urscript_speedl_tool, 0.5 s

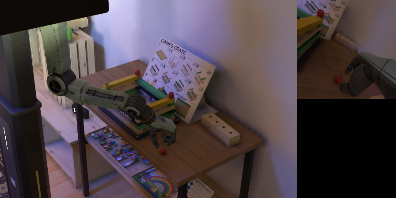R 66 1228 1650, 0 100 1, 96 0 28, 19, tips 20 29 149, 20 83 150, 8 53 89, -13 49 80. Base. Camera 1289, 0 52 85, 100 0 0

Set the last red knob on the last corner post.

speedl(in_tool([0.011, 0.003, 0.033, 0.00, 0.00, 0.02]), a=5)
rq_move(213)
set_thumb([0.000, 0.000, 0.000])
set_index([0.000, 0.000, 0.000])
set_middle([0.000, 0.000, 0.000])
set_ring([0.000, 0.000, 0.000])
set_base([0.000, 0.000, 0.000])
